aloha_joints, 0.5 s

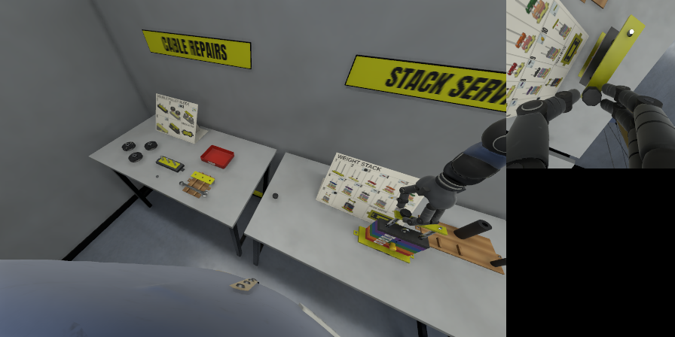R joints 111 56 -122 118 -72 4 -58, 650 -367 288, -1 0 -100, -89 -45 0, 36, tips 0 -30 177, 15 28 178, -15 29 178. Torso joints 889. Base. Camera 127 26 882, 59 29 -75, 43 -90 -1
[1.946, 0.975, -2.138, 2.059, -1.257, 0.066, -1.005, 0.24, 0.000, -0.030, 0.177, 0.015, 0.028, 0.178, -0.015, 0.029, 0.178, 0.889, 0.000, 0.000, 0.000]

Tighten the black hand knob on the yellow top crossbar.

[1.956, 0.970, -2.155, 2.063, -1.247, 0.068, -1.924, 0.24, 0.000, -0.030, 0.177, 0.015, 0.029, 0.178, -0.015, 0.029, 0.178, 0.889, 0.000, 0.000, 0.000]
